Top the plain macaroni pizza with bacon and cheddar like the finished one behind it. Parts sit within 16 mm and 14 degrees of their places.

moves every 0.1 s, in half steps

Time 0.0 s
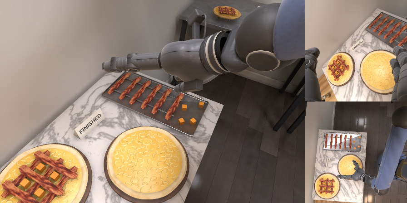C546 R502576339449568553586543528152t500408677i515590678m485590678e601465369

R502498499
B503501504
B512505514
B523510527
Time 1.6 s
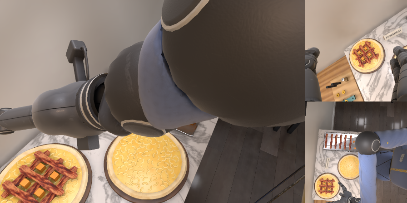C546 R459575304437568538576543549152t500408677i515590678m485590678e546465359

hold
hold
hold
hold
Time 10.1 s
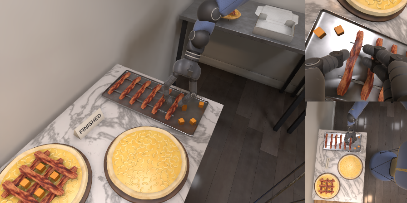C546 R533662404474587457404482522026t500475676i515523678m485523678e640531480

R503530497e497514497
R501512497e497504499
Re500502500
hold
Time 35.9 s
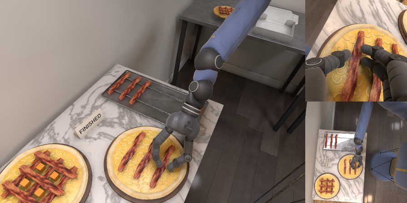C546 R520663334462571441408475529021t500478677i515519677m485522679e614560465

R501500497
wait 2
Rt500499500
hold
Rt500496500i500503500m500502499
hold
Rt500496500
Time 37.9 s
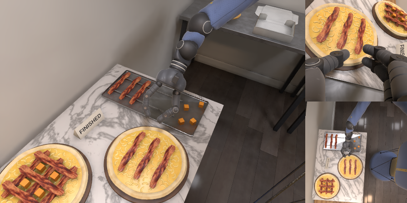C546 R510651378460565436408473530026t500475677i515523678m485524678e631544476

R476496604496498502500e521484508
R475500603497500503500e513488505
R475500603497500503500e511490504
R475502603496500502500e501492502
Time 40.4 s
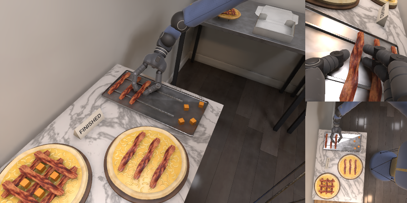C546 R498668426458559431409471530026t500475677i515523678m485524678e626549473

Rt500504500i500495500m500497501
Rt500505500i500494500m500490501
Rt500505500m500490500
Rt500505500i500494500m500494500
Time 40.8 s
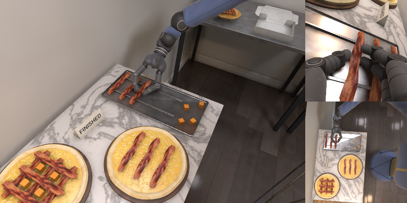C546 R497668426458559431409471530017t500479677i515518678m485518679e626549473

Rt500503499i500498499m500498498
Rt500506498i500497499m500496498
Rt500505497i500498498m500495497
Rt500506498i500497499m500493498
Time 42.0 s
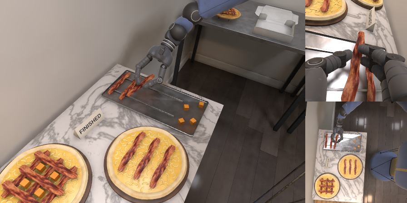C546 R499653420446561442417472548012t500481676i515513677m485519679e640544477

R514466437504536498500e554506505
R516476432503536497500
R515480430501536497500
R515486428501538497500
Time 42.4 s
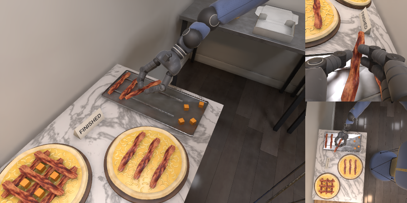C546 R502648406434564460433473569012t500481676i515513677m485519679e650546478

R515490428503536497500
R516490427503536497500e494528492
R515492428501536497500e484530489
R515496428501536497500e476540484
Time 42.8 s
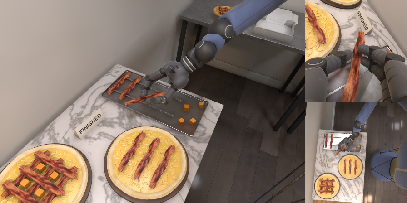C546 R504647392428566480453474584012t500481676i515513677m485519679e649552476

R515494428503536497500e465546480
R516496427503538497500e455550476
R512496427501538497500
R514500426500536496500
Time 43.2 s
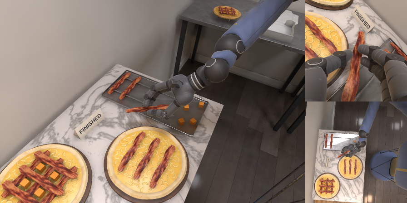C546 R507646378427568501477474594012t500481676i515513677m485519679e639563471

R513500429500536496500
R514502431502536495500
R509502441500530496500
R506502454501524497500
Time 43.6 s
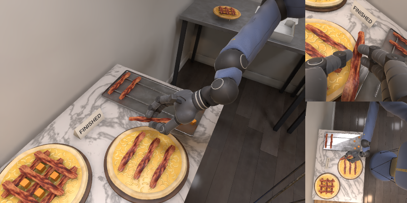C546 R510647365431571517499475597012t500481676i515512677m485519679e627579460

R507502462501520497500
R509504461501522497500
R510514452501528497500e496590425
R507520447501530497500e457544447
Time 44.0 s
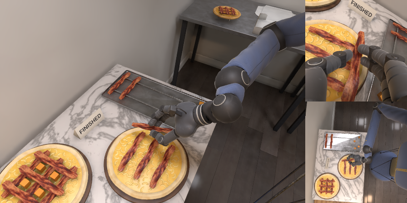C546 R512649356437572529516476596012t500481676i515512677m485519679e629603443

R503526462501526497500e443506475
R498524481500518500500e455490491
R498514496500508500500e482494499
hold
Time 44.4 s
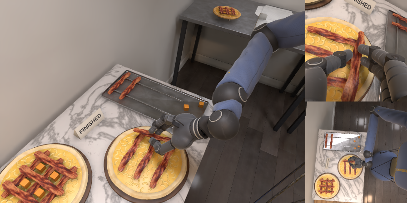C546 R512653353441573536526475593012t500481676i515512677m485519679e619604439

hold
R502498495500500500500
R500504496
R502520495500502500500e481478512
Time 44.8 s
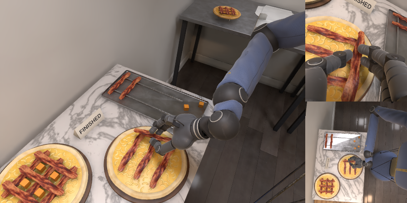C546 R512654353441573536526476593012t500481676i515512677m485519679e619604439

R502534495e464464518
R502536495500502500500e465466515
R503528497e480480509
R503514497t500504499m500491497e497494503
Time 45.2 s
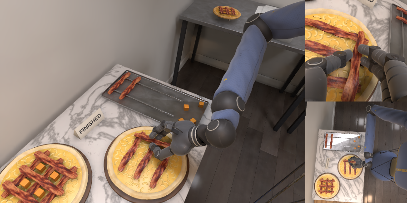C546 R513661353442572537528475593012t500481676i515512677m485519679e610596442

Re509504500
hold
hold
R501498497t500503499m500495498
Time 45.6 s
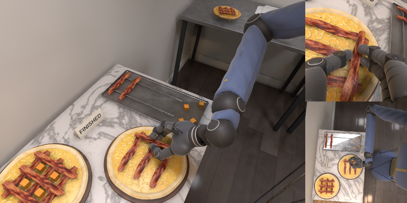C546 R513661353442573536528476593012t500481677i515512677m485519679e610596442

R501496497t500501500m500499500
Rt500499500i500501500m500501500
Rt500497500i500503500m500502500
Rt500496500i500504500m500503500
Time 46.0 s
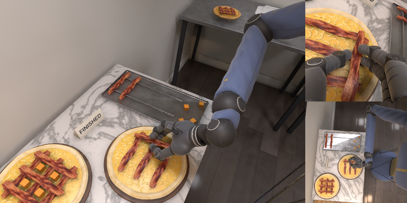C546 R513661353442573536528476593016t500479677i515514677m485521679e611596442

Ri500504500m500503500
Rt500499500i500504501
R499494498t500498500i500506501m500502499
R497476503502498499500i500506501e509496507
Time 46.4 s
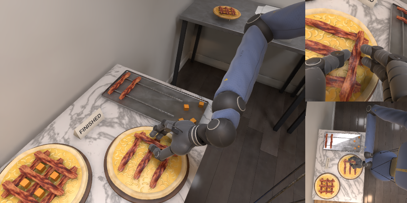C546 R513660353442573536527476593023t500476677i515519677m485524679e611596442

R497458512503494501500
R492456532502484504500e544474540
R487466549502472504500e587482549
R482478560502464504500i500501501e626506539
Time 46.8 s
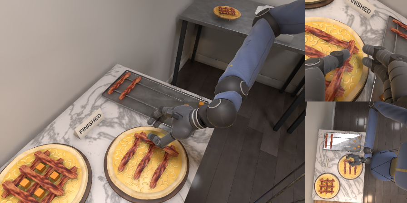C546 R510652361436572528514475596026t500475677i515523678m485524678e620593449

R483486562502464504500i500501500e644522525
R482490564502464506500m500499500e624504525
R479490566501462506500e586460543
R478492569501462506500
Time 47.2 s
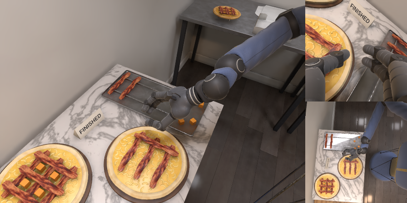C546 R506651375429569510489474596026t500475677i515523678m485524678e645594454

R478496570500462504500
R478496570500462504500
R481496567500462504500
R480494570500462504500e528436540
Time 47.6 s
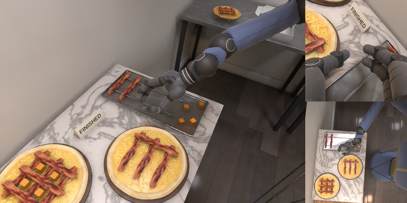C546 R502650388426567493467473590026t500475677i515523678m485523678e654581463

R480498570499462503500e517440534
R478498569497462503500e509448526
R478498569497462503500
R478498569497462503500
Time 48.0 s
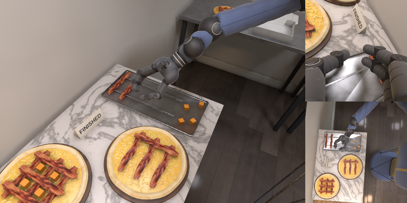C546 R497650404430564469441472576026t500475677i515523678m485523678e656570469

R478498570499464503500
R478500570499464503500
R477502567497462503500
R477502567496462502500
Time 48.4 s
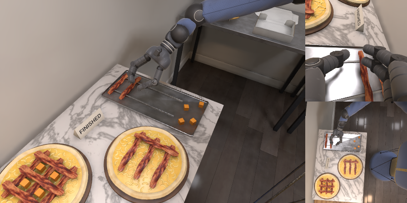C546 R492651420439562450423471557026t500475677i515523678m485523678e650564471

R476502565498464501500e425470504
R477508562499466503500e413470501
R479516557496466502500
R486522539498472501500
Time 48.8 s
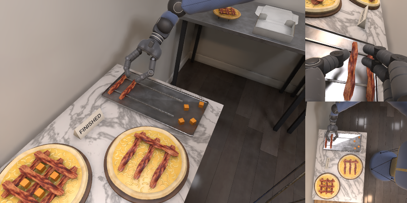C546 R488654433453559434412471537026t500475677i515523678m485523678e633559471

R492524517500480500500
R499518503500488500500
hold
R501498497502500499500
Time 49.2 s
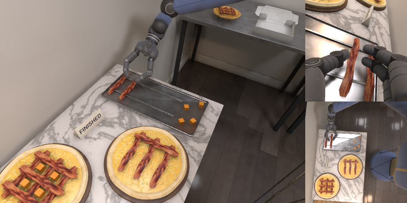C546 R487658434458559431409471530026t500475677i515523678m485523678e624558470

hold
hold
R495508489
R492520482
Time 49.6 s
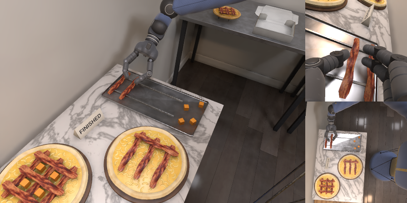C546 R487659433458559431409471530026t500475677i515523678m485523678e623558469

R492532482
R496540491
R500536496
R503526497500500500500
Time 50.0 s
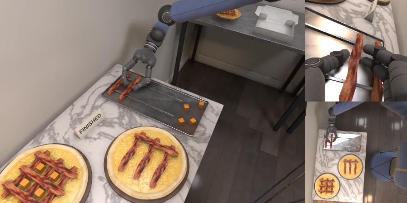C546 R486667432458559431409471530026t500475677i515523678m485523678e620562467

R501510497
R501502497
hold
hold
Rt500506500i500493500m500494500
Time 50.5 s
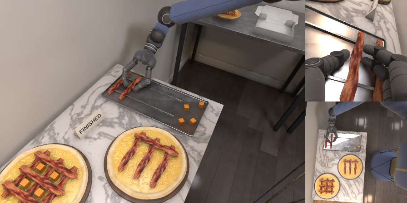C546 R486668432458559431409471530025t500475677i515523678m485523678e619563466

Ri500490500
Ri500495500m500494500
Rt500501500i500495500m500499500
Rt500503499i500500499m500497499
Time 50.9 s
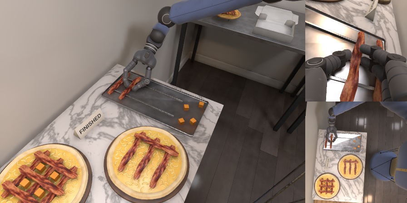C546 R486668432458559431409471530016t500479677i515516678m485520679e619563466

Rt500506498i500498499m500494498
Ri500498499
Rt500506498m500493498
hold
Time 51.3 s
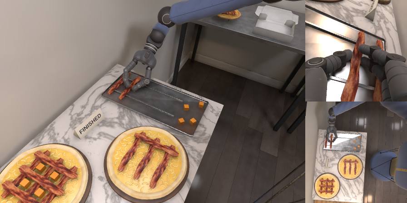C546 R486668432458559431409471530013t500481677i515514677m485520679e619563466

Ri500499500
hold
R501486497
R502462495
R503440488502508499500e534480518
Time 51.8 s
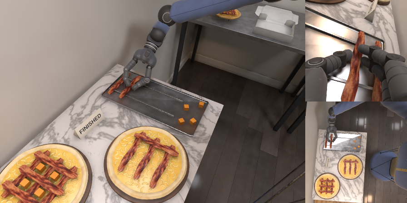C546 R486665432458559431409471530012t500481677i515513677m485520679e621562467

R508430473504522498500e571490524
R514434457504532498500e591506519
R519446437504536498500e590518511
R519462424501536497500e578524503
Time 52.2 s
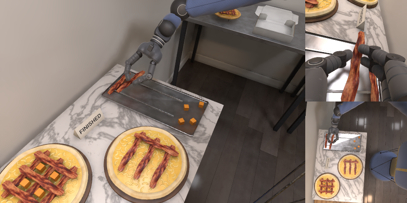C546 R488652424446562443417471547012t500481677i515513677m485520679e639562471

R518476416501538497500e564528496
R518482416502538499500e551528493
R519486413502536499500
R522490414501536497500
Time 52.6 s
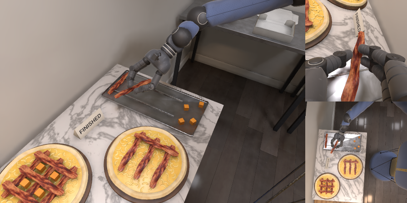C546 R491648409435564458430472566012t500481677i515513677m485520679e650567470

R522490414501536497500
R520492415503536497500
R519494413503536497500e488544477
R518496411501536497500e479548472
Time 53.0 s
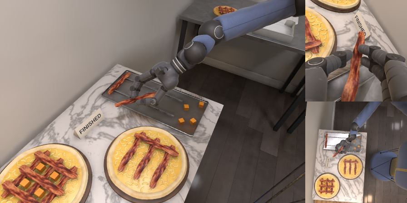C546 R495647389428566480453473584012t500481677i515513677m485520679e650576466

R519498413501536497500e471556464
R517498414501536497500e462562458
R517498414500538496500e454568448
R519500413502538495500e448572440
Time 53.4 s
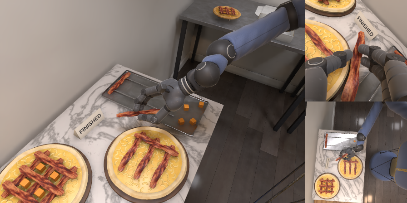C546 R499647371427568500476475594012t500481677i515513677m485520679e642590457

R515500415503538497500e453584427
R515502413501538497500e442572427
R518506411500536496500e403528448
R517508414500536496500e367488466
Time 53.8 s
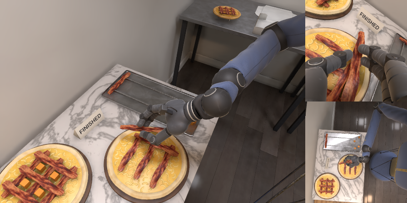C546 R504648353432571519502475597012t500481677i515513677m485520679e627603443

R511512419500536496500e360480458
R510522432500532496500e395500445
R509530457500526496500e436512454
R504524479501516497500m500492497e472514471
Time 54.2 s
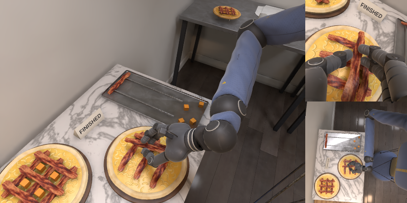C546 R506652341440572534524475594012t500481677i515513677m485520679e602599434

hold
R501502497500502500500
hold
hold
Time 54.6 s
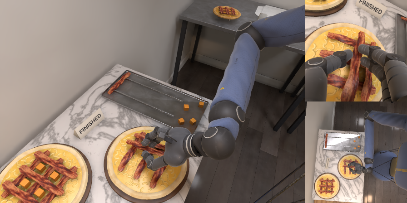C546 R506654340442572536527475593012t500481677i515513677m485519679e600600432

R498516494
R496534495499498498500
R497536497e502498504
R501528497500498500500
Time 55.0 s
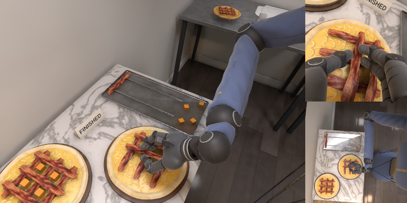C546 R505660340442573536526475593012t500481677i515513677m485519679e600600432

R502514499
hold
hold
hold
